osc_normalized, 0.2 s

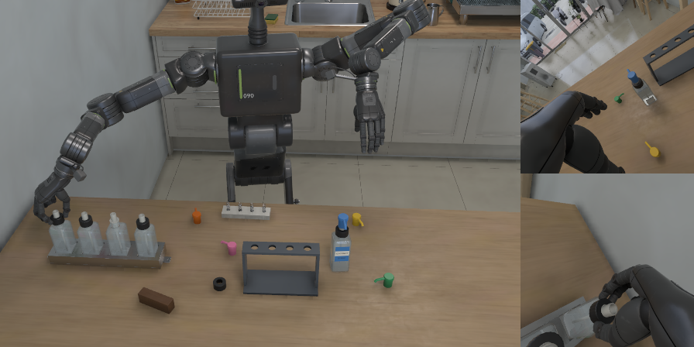R 488 -628 1026, 0 1 -100, 41 -91 -1, 29, tips 14 24 124, 24 67 125, 6 69 125, -9 40 59, -21 41 54. L 407 275 1187, 0 0 -100, -100 0 0, 96, tips 15 12 123, 21 -106 124, 4 -106 125, -13 -107 122, -28 -104 102. Base. Camera 1732 -91 2014, -82 4 -57, 6 100 -2

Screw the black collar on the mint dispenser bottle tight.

[-0.003, -0.004, -0.004, -0.007, -0.005, -0.645, 0.70, 0.000, 0.000, 0.000, 0.000, 0.000, 0.000, 0.000, 0.000, 0.000, -0.003, 0.003, -0.010, -0.001, 0.003, -0.008, 0.003, 0.001, -0.001, 0.000, 0.000, 0.000, -1.00, 0.000, 0.000, 0.000, 0.000, 0.000, 0.000, 0.000, 0.000, 0.000, 0.000, 0.000, 0.000, 0.000, 0.000, 0.000, 0.000, 0.000, 0.000]
